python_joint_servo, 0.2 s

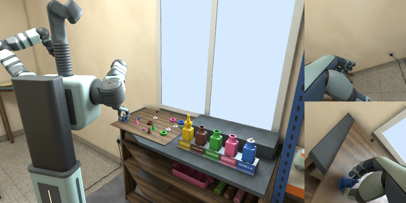R joints 109 -14 42 89 67 5 51, 507 -56 28, 0 0 -100, 76 -65 0, 22, tips 12 21 104, 20 57 105, 6 54 106, -9 34 56. L joints 170 53 47 109 81 -17 -35, 441 331 393, 0 0 -100, -99 -17 0, 81, tips 13 10 103, 18 -89 104, 3 -89 105, -11 -90 102. Torso joints 702. Base. Camera -691 -614 593, 91 26 -32, 27 -96 -2
right.servo_j([1.894, -0.238, 0.726, 1.556, 1.162, 0.079, 0.884])
right.gripper.move(0.022)
right.move_thumb(0.012, 0.021, 0.104)
right.move_index(0.020, 0.057, 0.105)
right.move_middle(0.006, 0.054, 0.106)
right.move_ring(-0.009, 0.034, 0.056)
left.servo_j([2.965, 0.929, 0.829, 1.904, 1.418, -0.296, -0.608])
left.gripper.move(0.081)
left.move_thumb(0.013, 0.010, 0.103)
left.move_index(0.018, -0.089, 0.104)
left.move_middle(0.003, -0.089, 0.105)
left.move_ring(-0.011, -0.090, 0.102)
torso.move(0.702)
base.move(0.000, 0.000, 0.000)

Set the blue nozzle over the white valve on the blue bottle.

right.servo_j([1.885, -0.240, 0.720, 1.553, 1.159, 0.086, 0.888])
right.gripper.move(0.014)
right.move_thumb(0.012, 0.025, 0.104)
right.move_index(0.020, 0.053, 0.105)
right.move_middle(0.006, 0.048, 0.106)
